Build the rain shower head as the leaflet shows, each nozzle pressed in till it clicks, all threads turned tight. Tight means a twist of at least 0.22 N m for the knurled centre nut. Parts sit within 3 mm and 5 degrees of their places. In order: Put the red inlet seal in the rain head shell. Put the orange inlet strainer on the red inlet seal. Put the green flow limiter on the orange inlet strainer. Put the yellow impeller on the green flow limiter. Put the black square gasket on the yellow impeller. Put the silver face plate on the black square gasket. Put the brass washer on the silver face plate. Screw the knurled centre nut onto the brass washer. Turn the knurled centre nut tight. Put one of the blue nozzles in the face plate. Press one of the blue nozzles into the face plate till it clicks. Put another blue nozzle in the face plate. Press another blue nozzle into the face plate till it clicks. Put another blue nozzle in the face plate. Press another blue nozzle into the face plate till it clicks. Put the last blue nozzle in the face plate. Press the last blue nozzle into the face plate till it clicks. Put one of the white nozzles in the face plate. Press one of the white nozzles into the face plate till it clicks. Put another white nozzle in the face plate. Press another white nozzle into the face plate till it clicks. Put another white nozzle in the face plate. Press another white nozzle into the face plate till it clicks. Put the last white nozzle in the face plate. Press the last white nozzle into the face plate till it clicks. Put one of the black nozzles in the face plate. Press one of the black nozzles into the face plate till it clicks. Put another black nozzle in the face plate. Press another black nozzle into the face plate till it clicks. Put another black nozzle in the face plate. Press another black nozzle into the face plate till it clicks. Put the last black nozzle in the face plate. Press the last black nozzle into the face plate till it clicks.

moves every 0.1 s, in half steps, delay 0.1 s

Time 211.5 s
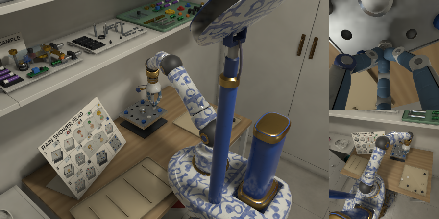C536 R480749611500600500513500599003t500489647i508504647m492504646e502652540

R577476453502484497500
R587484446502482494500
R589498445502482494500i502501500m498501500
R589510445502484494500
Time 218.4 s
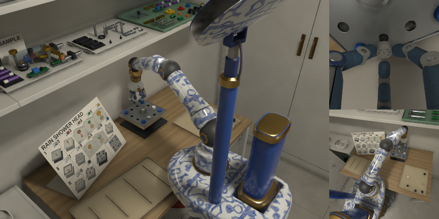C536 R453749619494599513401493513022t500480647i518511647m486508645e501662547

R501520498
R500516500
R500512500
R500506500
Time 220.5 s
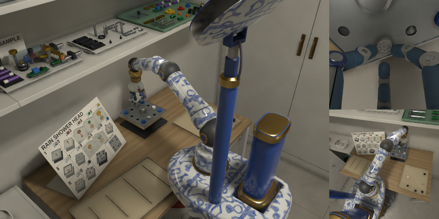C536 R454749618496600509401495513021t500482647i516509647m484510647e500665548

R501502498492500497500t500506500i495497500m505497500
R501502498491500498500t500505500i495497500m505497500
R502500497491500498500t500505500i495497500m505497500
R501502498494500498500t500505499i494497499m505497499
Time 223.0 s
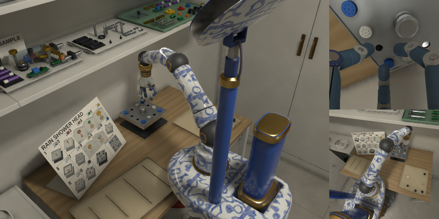C536 R472740611499600501402499520032t500476647i520512647m479512647e509652545

R597520469500508497500
R595526470498506499500
R596530468498506499500
R595532470498508499500
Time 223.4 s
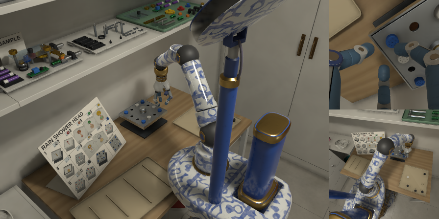C536 R493744605500600500403500525032t500476647i521512647m479512647e519641540

R595532470498508499500e531480489
R593530471498508499500e530484490
R595530470500508500500e535486494
R595530470500508500500
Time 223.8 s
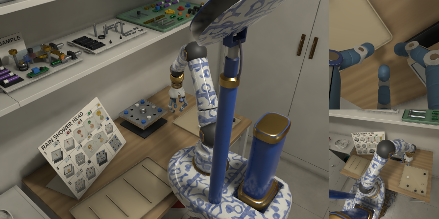C536 R514752598500600500405500531032t500476647i521512647m479512647e527636537

R595530470498508499500
R592530470498508499500
R585528472500506500500
R574524476501506498500
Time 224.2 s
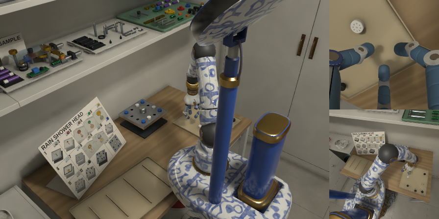C536 R535758591499600500407499536032t500476647i521512647m479512647e536634537

R553518483
R533510490498502499500
R515504494
hold
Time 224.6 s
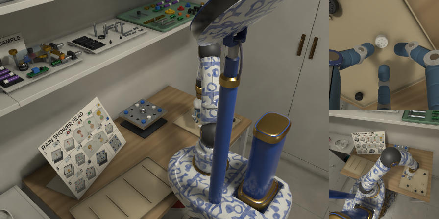C536 R545762588500600500408500538032t500476647i521512647m479512647e542635538

R499500502
hold
R500502500
R500510500
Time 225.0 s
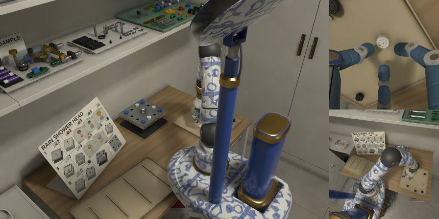C536 R545762588500600500408500538032t500476647i521512647m479512647e542635538

R502522501500502500500
R503536502
R503544502
R502540501
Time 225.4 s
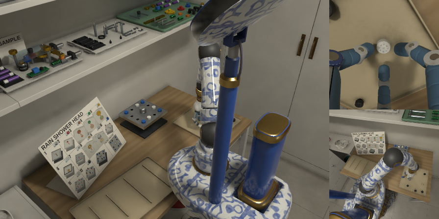C536 R546768588500600499408500539032t500476647i521512647m479512647e542637541

R500530500t500504500i497498500m502499500
R500516500503500500500t500506500i493496500m507496500
Rt500506500i495497500m509495500
R500500500500500500500t500506500i495497500m505497500
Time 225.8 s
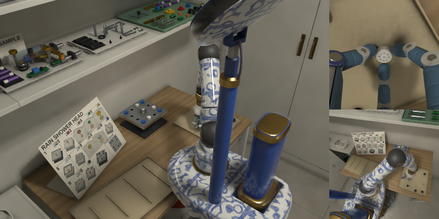C536 R546773588500600500408500539024t500480647i517510647m482510647e542641545

R500502500t500502499i498499499m501499499
Rt500504498i494496497m505497497
Rt500507496i490494495m509495495
Rt500506497i492495496m507496496
Rt500505498i494497497m505497497
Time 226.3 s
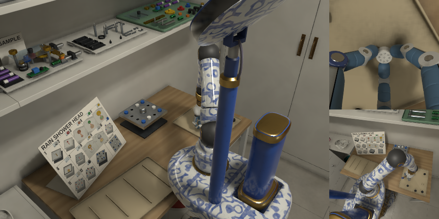C536 R546774588500600500408500539019t500482646i516509647m485509646e542642546

Rm505497498
hold
R500498500
R500488500
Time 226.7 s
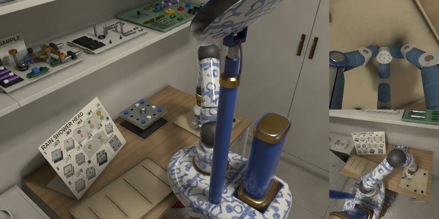C536 R546774588500600500408500539020t500482646i515509646m484509646e542642546

R496474499
R474458500
R448448502
R424450504
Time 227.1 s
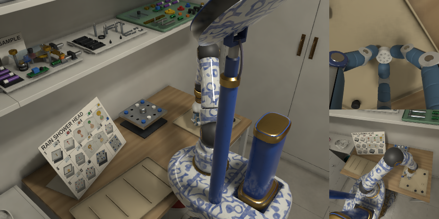C536 R542767588500600500408500539020t500482647i515509646m484509646e541638542

R408452504
R402454505
R401454504
R404456504i494495497m507497497
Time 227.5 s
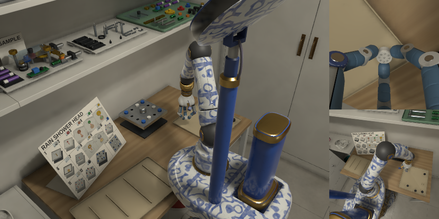C536 R522756589500600500408500539020t500482647i515509646m484509646e531634536

R404456504t500504498i495495497m506497497
R401454504
R401456504
R399460506t500505498i494497498m505497498
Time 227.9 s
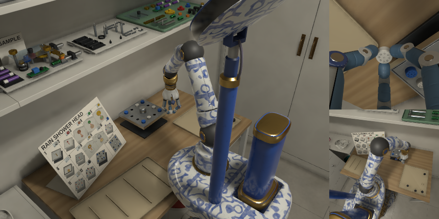C536 R500746590501600500408500539020t500482646i516508646m485509646e523632531

R399468506t500506498i493497497m506497498
R396480503t500505498i494497497m505497498
R391488504t500505498i493496497m506496497
R392500505i494496497
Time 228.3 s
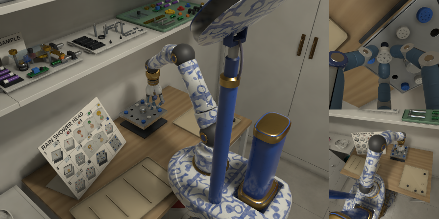C536 R478740591501600500408501539020t500482646i516509646m485509646e514635530

R395510505
R404518504i493495497m507496497
R416522503t500506497i492495496
R439518503m508496496
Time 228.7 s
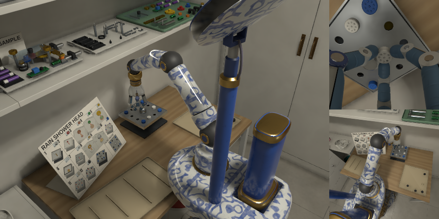C536 R455743592501600500408501539019t500482646i516509646m485509646e502645534

R463510502
R484504501t500505498i493495497m506496497
Rt500504499i495496498m505497498
R500500500
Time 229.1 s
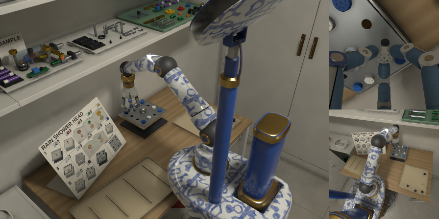C536 R448745593501600500408500539019t500482646i516509646m485509646e497651535

Rt500505498
R500500500i494497497
R500508500
R499516502
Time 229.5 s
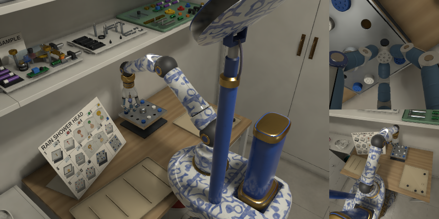C536 R448745593500600500408500539020t500482647i516509647m485509646e497651535

R499526502
R499530502
R500526500
R500520500
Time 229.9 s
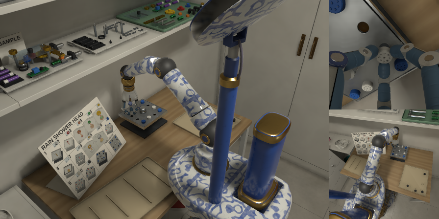C536 R448751593500600500408500539020t500482646i516509646m485509646e496653537

R500516500
R500512500
R500506500
R500502500
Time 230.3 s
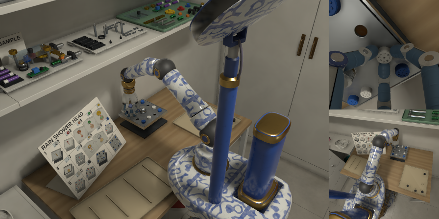C536 R448754593500600500408500539020t500482646i516509646m485509646e495655537

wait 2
R500502500t500502499i497498499m503498499
Rt500501500i499500500m501500500
R500502500500498500500t500499500i501501500m499501500
Rt500498500i502501500m498501500
Rt500497500i502501500m498501500
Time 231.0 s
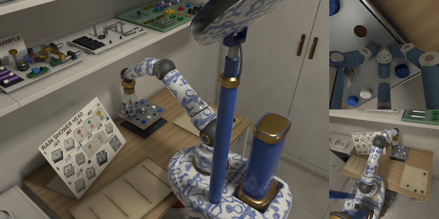C536 R448754593500600500408500539021t500481647i516510647m484509647e495655537

R500498500t500497500i503501500m497501500
R500488500t500496500i504502500m497502500
R500480500
R501476498m498501500
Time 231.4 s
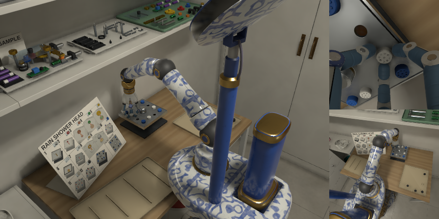C536 R448754593500600500408500538028t500478647i519511647m481511647e495655537

R500478500t500503500i497499500m503498500
R500486500t500505500i496498500m504497500
Rt500505500i496498500
Rt500505500i496497500m505498500
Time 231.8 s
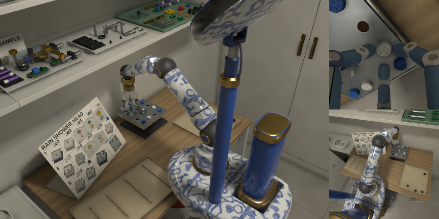C536 R448749593500600500408500538026t500479647i519511647m482510647e496653536

Rt500505500i496497500m505498500
Rt500505500i496497500m505498500
Rt500505500i495498500m505497500
Rt500505500i495498500m505497500
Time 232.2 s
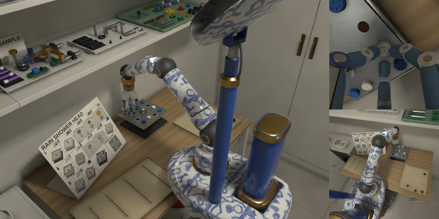C536 R448749593500600500408500538014t500485647i514508647m487508647e496653536

R501500498t500505500i495497500m505497500
Rt500505500i495497500m505497500
R500500500t500505500i495497500m505497500
R500502500t500505500i495497500
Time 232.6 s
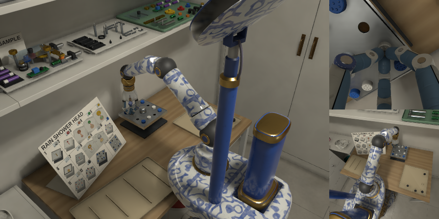C536 R448749593500600500408500538002t500491647i509505647m493505647e496653536

R500510500t500504498i495497497m506496497
R500518500t500506497i493496496m508495496
R500524500m507496496
R501528498m507496497
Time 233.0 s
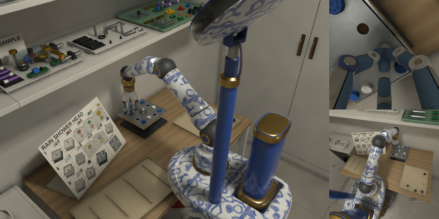C536 R448751593500600500408500538000t500493647i507504647m494504648e496654537

R501528498
hold
hold
R500510500
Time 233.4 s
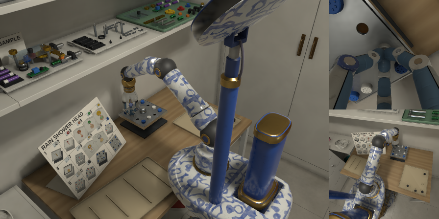C536 R448752593500600501408499538000t500493647i507504647m494504647e496654537

R501494498m506496497
R504482498t500499499i499500498m500500498
R514470498499504502500t500487500i510506500m489506499
R538462499499512502500t500480499i517510499m482510499
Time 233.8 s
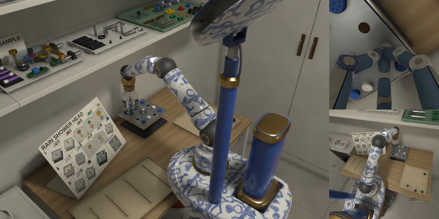C536 R449749593500600500408500539001t500492647i508504647m493504647e496653536

R564456499499522502500t500482500
R584458497500530503500i510506500m489506500
R594464497500534503500
R599480496499534504500
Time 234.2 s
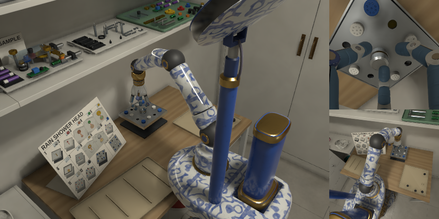C536 R464740592498600501416498555038t500472647i523513646m477514647e505642533

R604494497499532502500
R608506498499528502500
R606514497499526502500
R606518497499528502500
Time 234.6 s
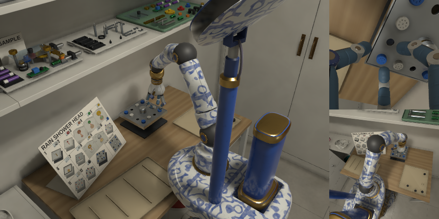C536 R486740591495600501431496573040t500472647i524514647m475514647e516633528

R605520495500528503500
R608524495500530503500
R606522497499530502500
R605522498499530502500
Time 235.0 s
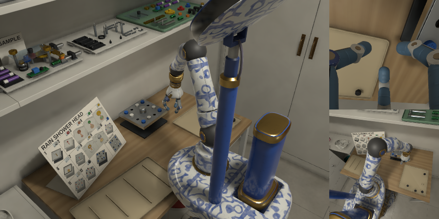C536 R510745590493600503449494586040t500472647i524514647m475514647e525630527

R606522497500530503500
R606524497500530503500
R606524497500530503500
R606522497500530503500
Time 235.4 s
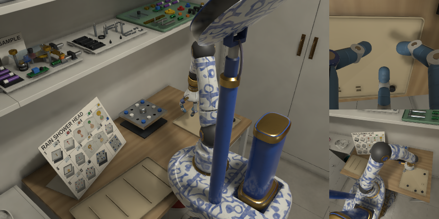C536 R533750590491600504470493595040t500472647i524514647m475514647e534629529

R605522495500530503500
R605522495499530502500
R606522497499530502500
R606522497500530503500
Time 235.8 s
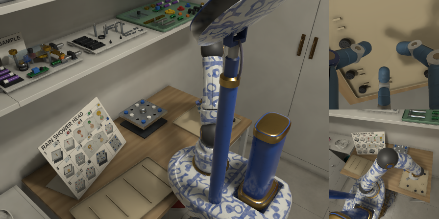C536 R556755588490599506493493600040t500472647i524514647m475514647e544631533

R604522497500530503500
R596520496500528503500e540520521
R586520496502526501500e537520518
R562514498500518500500
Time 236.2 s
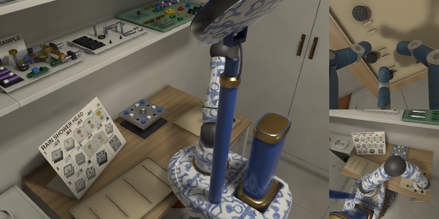C536 R578759588489599509515493599040t500472647i524514647m475514647e554635538

R537508498500512500500
R517504498
hold
hold
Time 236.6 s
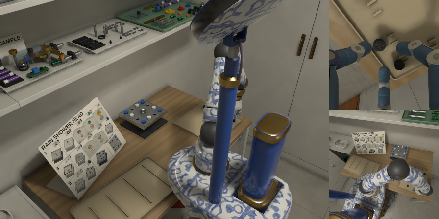C536 R585761587489599510523493597040t500472647i524514647m475514647e559638539

hold
R498510503
R498522506
R497536508
R495544506
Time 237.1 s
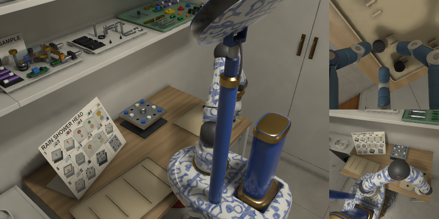C536 R585764588489599509522493597040t500472647i524514647m475514647e559639541

R496542505
R499530502501500498500t500504500i498499500m502499500
R500516500t500509500i493496500m507496500
Rt500513500i490494500m510494500
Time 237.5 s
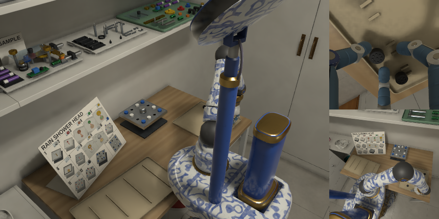C536 R585772589490599510522493597039t500472647i524514647m476514647e562644545

Rt500506500i491495500m510494500
R500500500t500501500i495497500m500500499
R500502500t500504498i498499499m504497498
Rt500507497i498499498m505496497
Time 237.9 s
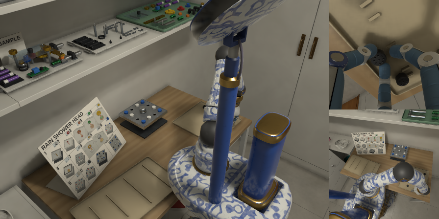C536 R585773589490599510522493597023t500480648i514508647m482512648e562644545

R500502500m505495498
hold
hold
R500488500
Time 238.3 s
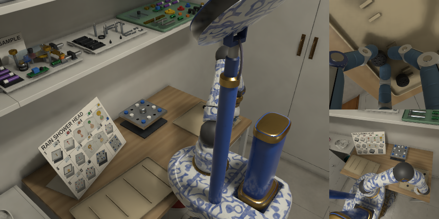C536 R585773589490599510522493597020t500482647i512507645m482512647e562644546

R494476501500498500500
R474464500500496500500
R449456504500492500500
R425460505500488500500
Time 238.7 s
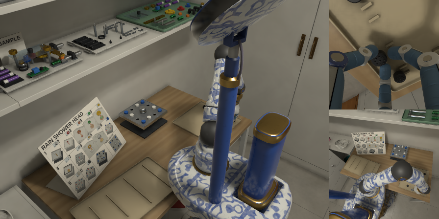C536 R582768589490599510521492597020t500482647i512507645m482513647e559641543

R408468504497484500500
R401472507497484500500
R399472506500484500500
R399470506500482500500t500504499m505493497
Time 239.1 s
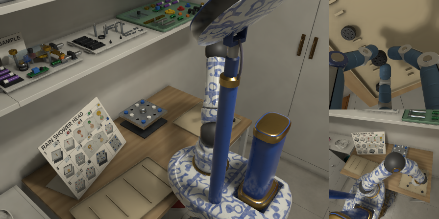C536 R564761590489599508511493599020t500482647i512507645m482513647e548635539

R399470506499484502500
R401472507499484502500
R401472507499484502500
R399472506500484500500
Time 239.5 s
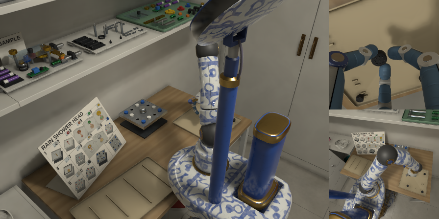C536 R542754592488599506498493600020t500481647i512507645m482512647e538632534

R399472506502482501500
R401472507500482503500
R401472507499484502500
R398474507500486500500
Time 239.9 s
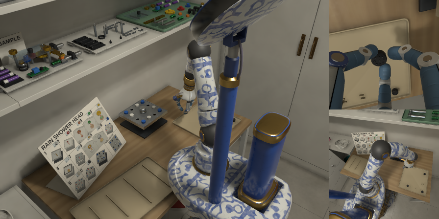C536 R520748593487599505485493599020t500481647i512507645m482512647e529630530

R399478506500484500500
R397484506499484502500
R399492506499484502500
R405498505502484501500
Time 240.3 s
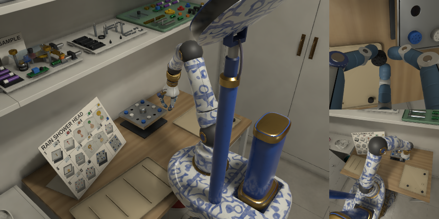C536 R498743594487599503474494596020t500481647i512507645m482512647e521632529

R418502505502486501500
R441504505500490503500
R466504501499494502500
R486502499500496500500
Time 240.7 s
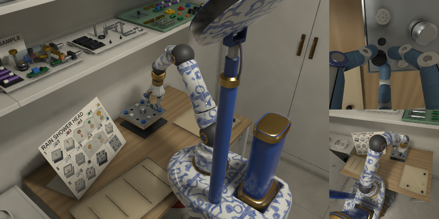C536 R480744596487599502464494593020t500481647i512507645m482512647e513636532

R496500499502498501500
hold
hold
R502500501
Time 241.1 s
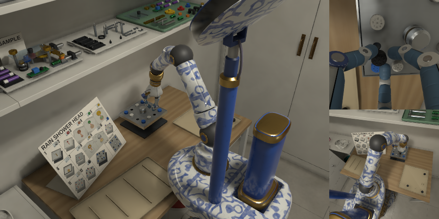C536 R478744595486599502462493592020t500481647i512507645m482512647e513637532

hold
hold
R502500501
hold
hold
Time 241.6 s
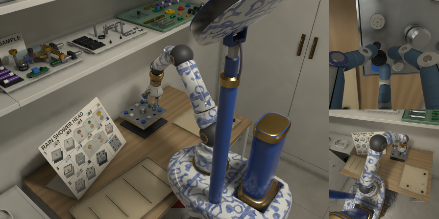C536 R478744596486599502462493592020t500481647i512507645m482512647e513637532

hold
R500506500
R498516499m504493498
R498526499
R500530497
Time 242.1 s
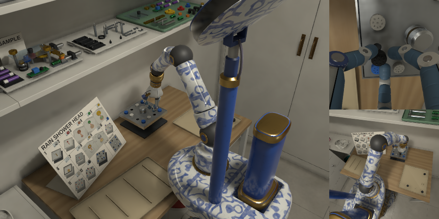C536 R478747596486599501462493592021t500481647i512507645m481512647e512638533

R500526497
R500520500
R500516500
R500512500
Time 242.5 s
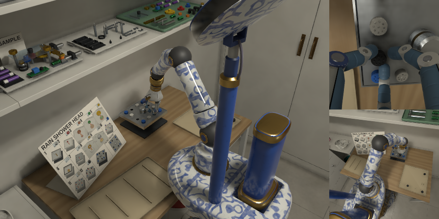C536 R478752595486599502462493592021t500481647i512507645m481511648e511640535

R500506500
hold
hold
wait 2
R500500497
